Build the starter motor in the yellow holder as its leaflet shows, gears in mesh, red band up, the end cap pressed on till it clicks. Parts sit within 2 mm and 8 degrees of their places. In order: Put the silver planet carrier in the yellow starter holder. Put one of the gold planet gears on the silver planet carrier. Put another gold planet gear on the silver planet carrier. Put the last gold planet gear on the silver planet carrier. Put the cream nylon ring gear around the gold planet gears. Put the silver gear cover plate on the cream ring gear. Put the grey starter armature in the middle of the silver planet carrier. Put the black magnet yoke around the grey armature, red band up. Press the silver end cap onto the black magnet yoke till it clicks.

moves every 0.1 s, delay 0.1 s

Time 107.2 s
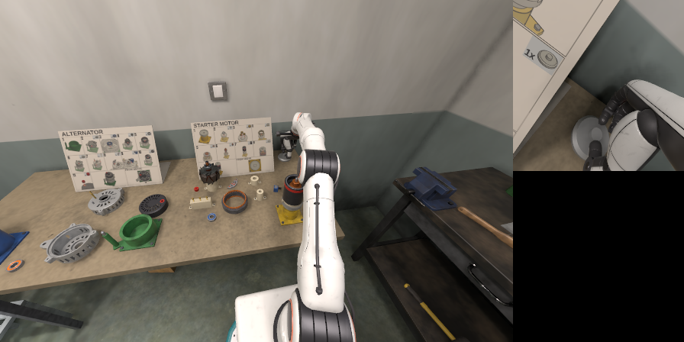C541 R545658467502600492483508598019t524538654i524595656m509562606r486557594l470556585e543578338

R500501499
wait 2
Rt500505500i500495500
hold
R499500498
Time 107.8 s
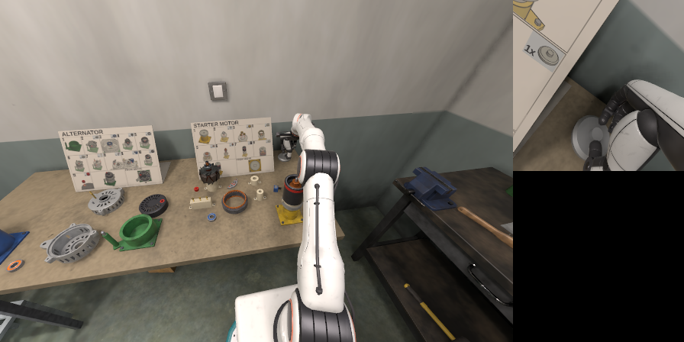C541 R545659467502600492483508598014t524541654i524591656m509562606r486557594l470556585e543578338

Rt500498500i500495500
Rt500497500
Ri500495500
Ri500495500
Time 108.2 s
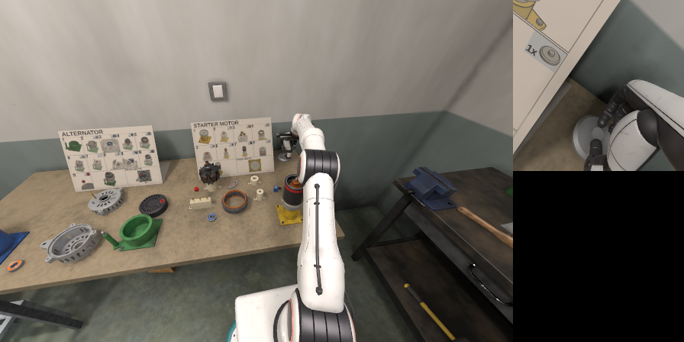C541 R545659466502600492483508598014t524540654i525587656m509562606r486557594l470556585e543578338

hold
Ri500495500
Rt501503500i500499500
Rt501508498i501496497m500500498r500500497l501500498
Rt502513496i502492495m500499495r500500496l501500496
